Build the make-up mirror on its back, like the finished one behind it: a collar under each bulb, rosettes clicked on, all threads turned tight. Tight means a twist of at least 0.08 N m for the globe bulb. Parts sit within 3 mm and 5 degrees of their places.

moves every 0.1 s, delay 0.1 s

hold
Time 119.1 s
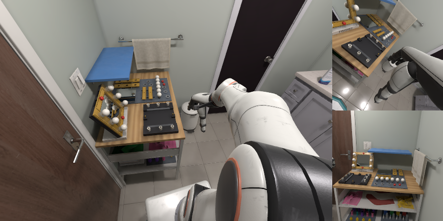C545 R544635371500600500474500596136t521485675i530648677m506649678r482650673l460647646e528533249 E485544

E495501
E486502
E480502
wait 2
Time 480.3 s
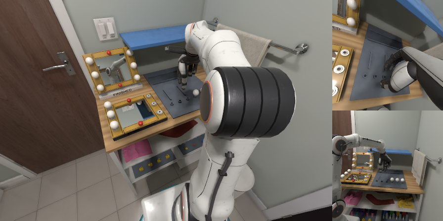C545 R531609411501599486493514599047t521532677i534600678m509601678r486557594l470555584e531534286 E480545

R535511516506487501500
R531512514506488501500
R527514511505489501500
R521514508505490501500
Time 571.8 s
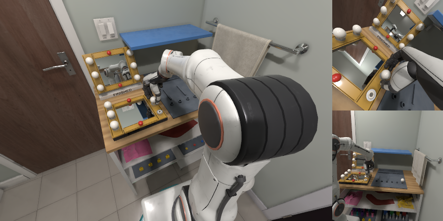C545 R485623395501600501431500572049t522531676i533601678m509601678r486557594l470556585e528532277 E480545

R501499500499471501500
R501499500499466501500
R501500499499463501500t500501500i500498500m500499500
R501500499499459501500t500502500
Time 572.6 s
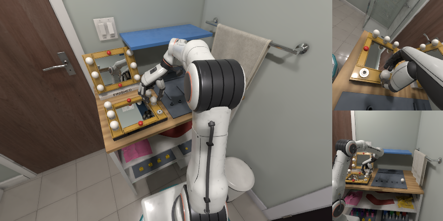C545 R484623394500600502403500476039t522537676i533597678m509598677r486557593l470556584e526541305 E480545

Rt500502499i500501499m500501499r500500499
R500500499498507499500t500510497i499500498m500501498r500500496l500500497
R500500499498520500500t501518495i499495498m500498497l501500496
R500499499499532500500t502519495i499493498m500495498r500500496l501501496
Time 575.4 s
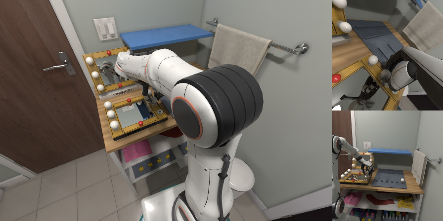C545 R485624394498600500574501567029t521541676i533591677m509591676r486561580l469559573e519534284 E480545

R502499501500518499500i500502500m500502500
Rt500499500i500503500m500502500
Rt501499500i500503500m500503500
Rt501495500i500506500m500506500r500499502l500499502
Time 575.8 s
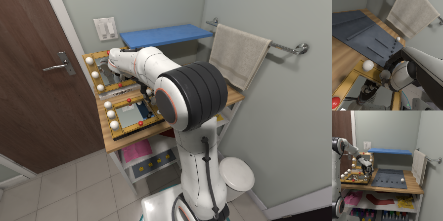C545 R485624395500600501591500542035t520537676i533593677m509593676r486561580l469559573e513537292 E480545

Rt501494500i500506500m500506501r500496505l501497504
R501499499m500505501r500498504l501497507
R501499499500497500500i500502500r500498509l501499504
R500499499500486500500i500501501m500502501l500500503
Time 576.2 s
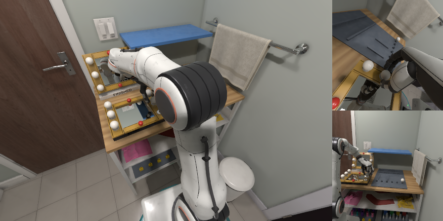C545 R485624395500600500591500542047t521532676i533600677m509600677r486558584l469556577e513537292 E480545

R500499499500474500500r500499506l501500502
R501499499500462501500r500500503l500500502
R501499499500455501500r500500503l501500502
R501498498501457501500l500500502
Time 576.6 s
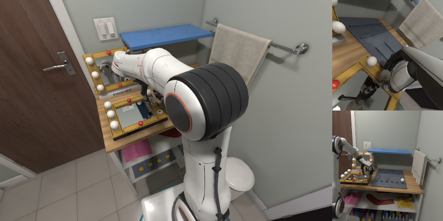C545 R485624395500600499563501578049t521531676i533601678m509602678r486557592l469556581e522533280 E480545

R501498498501462501500l500500502
R501498499501466501500l500500502
R501498500501471501500
R501498499501476502500l501499501
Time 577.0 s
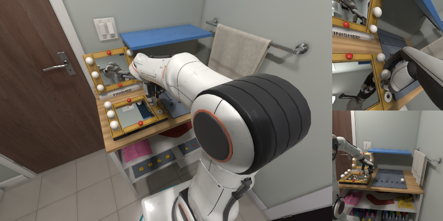C545 R485624395501600499511501599049t521531676i533601678m509602678r486557594l469556583e528532271 E480545

R501499499500478502500
R501499500501478501500l501500501
R501499500501479501500
R501499499500479501500
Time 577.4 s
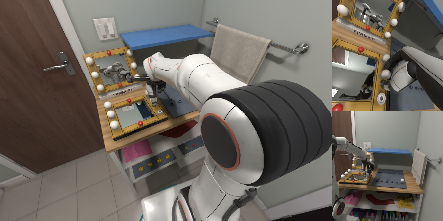C545 R485624395501600500481501598049t521531676i533601678m509602678r486557594l470555584e528532270 E480545

R501499500500479501500
R501499500500479501500
R501499500500478501500
R500499499499476501500
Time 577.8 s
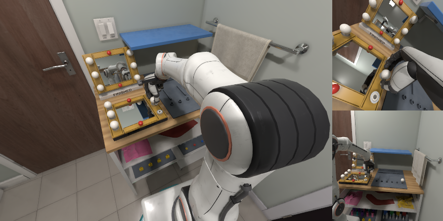C545 R485624395501600500447501585049t521531676i533601678m509602678r486557594l470556585e528532273 E480545

R500499500499475502500
R500499500500474502500
R500500500500472501500
R500499499499467501500
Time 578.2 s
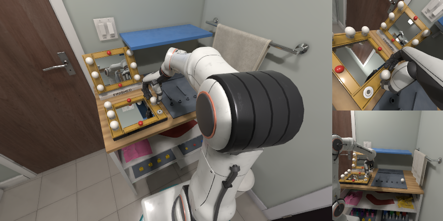C545 R485624394501600500422500563049t521531676i533601678m509602678r486557594l470556585e528533279 E480545

R501499500499463501500
R501500500499460501500i500498500m500499500
R501500499498456500500t500506499i500496499m500497499r500500498l500500499
R501500499498456500500t500504500i500495500m500495500r499500500l500499500
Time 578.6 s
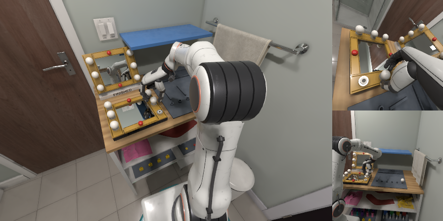C545 R484624394500600502401500513049t521531676i533601678m509602678r486557594l470556585e527536294 E480545

R500500500498462500500t500508500i500491500m500491500l500499500
R500500500498474500500t500509500i500490500m500489500r500500501
R500500499498488500500t500509501i500494500m500495500
R500500499498503500500t500499500i500498500m499500500l500501500
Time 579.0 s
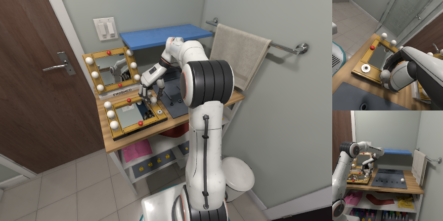C545 R485624394500600501409500459033t522538676i534592678m509592678r486557594l470555585e525544311 E480545

R500500499499518500500t501507498i499495498m499497498r500500498l501501499
R500500499500530500500t502516495i499491497m500492497r500500496l501501496
R501499499500540500500t502523493i498489496m500490496r500500496
R501499499501545500500r500500496l501501496
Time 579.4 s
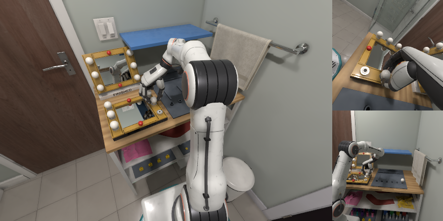C545 R484624394500600499401500488030t521539676i534590678m509590677r486557591l470556582e526539301 E480545

R500498499501544500500t503522494i498488497m499490497r500500496l501501496
R500498499502540500500r500500496
R500498499502536500500r500501496l500501497
R501498499502531500500m500491497r500501496l500501497
